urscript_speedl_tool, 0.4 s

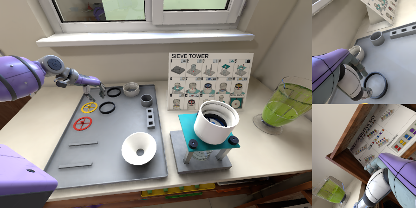R 355 407 -59, 21 0 98, 98 0 -21, 96, tips 15 -12 123, 21 106 124, 4 106 125, -13 107 122. L -290 400 469, 1 100 -1, -75 0 -66, 30, tips 15 -24 124, 21 -69 125, 4 -69 125, -12 -70 121. Base. Head 24 43. Camera 501, 0 69 73, 100 0 0

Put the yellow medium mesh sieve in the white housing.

speedl(in_tool([0.000, 0.000, 0.000, 0.00, 0.00, 0.00]), a=5) # right
rq_move(0) # right
set_thumb([0.000, 0.000, 0.000]) # right
set_index([0.000, 0.000, 0.000]) # right
set_middle([0.000, 0.000, 0.000]) # right
set_ring([0.000, 0.000, 0.000]) # right
speedl(in_tool([-0.160, 0.098, 0.092, 0.01, -0.01, -0.17]), a=5) # left
rq_move(176) # left
set_thumb([0.000, 0.000, 0.000]) # left
set_index([0.000, 0.000, 0.000]) # left
set_middle([0.000, 0.000, 0.000]) # left
set_ring([0.000, 0.000, 0.000]) # left
set_base([0.000, 0.000, 0.000])
set_head([0.00, 0.00])
